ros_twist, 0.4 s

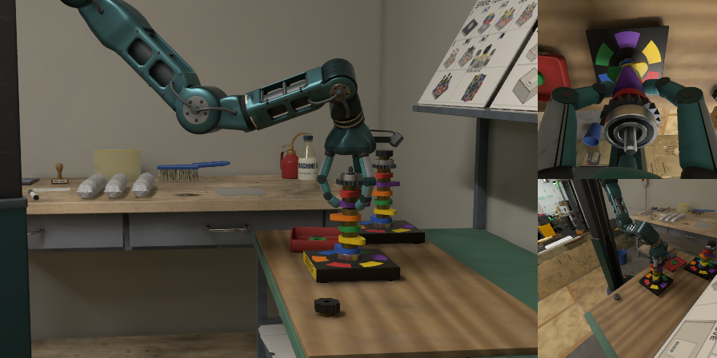R 517 -296 1035, 0 0 -100, -82 -57 0, 39, tips 0 -27 152, 27 16 152, -22 13 151. Base. Camera -276 -1417 1250, 48 87 -13, 88 -48 0

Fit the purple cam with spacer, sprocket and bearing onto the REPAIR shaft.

twist: {linear: {x: 0.000, y: 0.000, z: -0.004}, angular: {x: 0.00, y: 0.00, z: 0.00}}
gripper: {position: 0.043}
thumb: {thumb_x: -0.003, thumb_y: -0.055, thumb_z: 0.024}
index: {index_x: 0.078, index_y: 0.047, index_z: 0.042}
middle: {middle_x: -0.063, middle_y: 0.029, middle_z: 0.029}
cmd_vel: {linear: {x: 0.000, y: 0.000}, angular: {z: 0.000}}
